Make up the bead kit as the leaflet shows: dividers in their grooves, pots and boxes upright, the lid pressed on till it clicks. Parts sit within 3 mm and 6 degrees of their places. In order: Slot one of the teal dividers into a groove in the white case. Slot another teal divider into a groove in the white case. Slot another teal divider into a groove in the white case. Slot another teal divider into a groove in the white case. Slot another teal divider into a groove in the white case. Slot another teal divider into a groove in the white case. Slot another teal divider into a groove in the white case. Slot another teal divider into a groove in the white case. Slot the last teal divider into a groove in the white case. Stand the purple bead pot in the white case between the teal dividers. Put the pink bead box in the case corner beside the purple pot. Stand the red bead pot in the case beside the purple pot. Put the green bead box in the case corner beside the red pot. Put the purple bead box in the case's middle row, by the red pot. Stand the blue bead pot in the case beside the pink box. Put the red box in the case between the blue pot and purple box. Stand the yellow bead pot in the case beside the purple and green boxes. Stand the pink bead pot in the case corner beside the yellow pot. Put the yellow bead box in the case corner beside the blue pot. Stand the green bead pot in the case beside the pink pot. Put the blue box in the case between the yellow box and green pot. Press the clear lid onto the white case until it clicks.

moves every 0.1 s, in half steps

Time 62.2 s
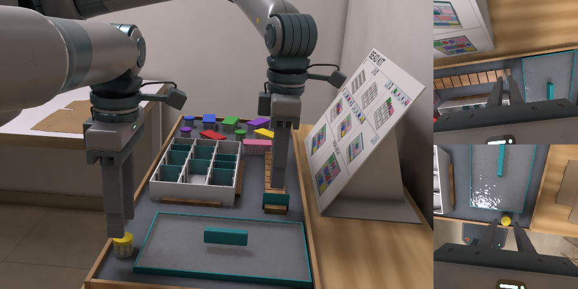C521 R466597414500600500490500401045e444518333 L530595453500600500490500400016e496503528

hold
L498498502
L498500502
L498510502
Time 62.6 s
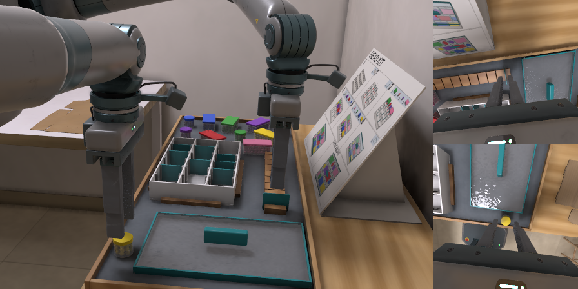C521 R466597414500600500490500401045e444518333 L530595453500600500490500400016e497503528

L498520502
L498530502
L500534502
L500532502
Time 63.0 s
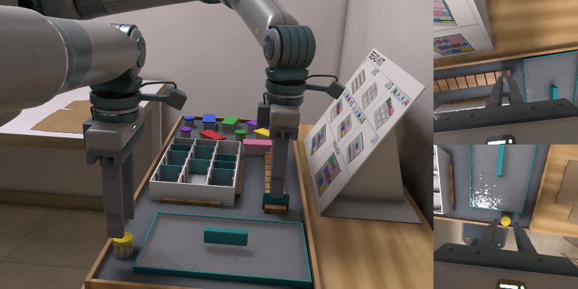C521 R466597414500600500490500401045e444518333 L530600453500600500490500400016e497506527

L500526502
L498514502
L498506502500500500484
hold
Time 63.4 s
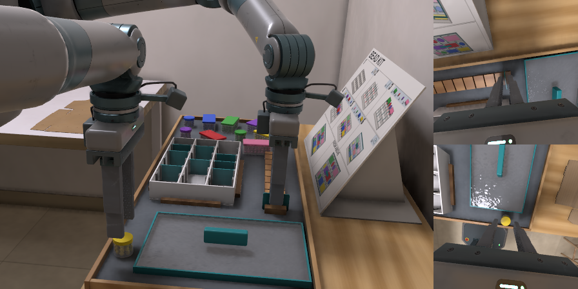C521 R466597414500600500490500401045e444518333 L531603453500600500490500400016e498508527

hold
hold
hold
hold
hold
